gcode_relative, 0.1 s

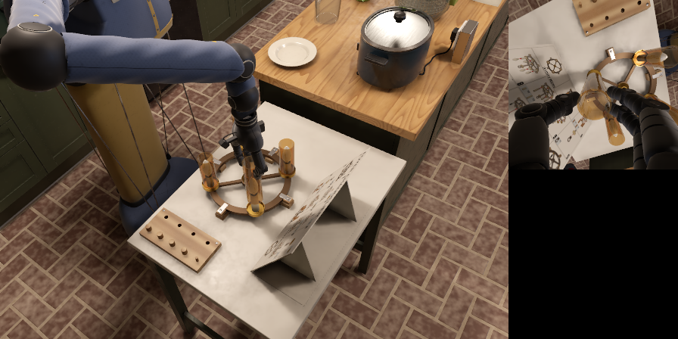R 718 -280 257, 1 0 -100, -84 55 -1, 43, tips 0 -33 176, 15 33 178, -15 32 178. Base. Camera 1180 -1000 1255, -34 54 -77, 88 46 -7

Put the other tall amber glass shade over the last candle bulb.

G91 G1 X0.1 Y-0.1 Z-9.7 A0.0 B0.0 C0.0 S28.4
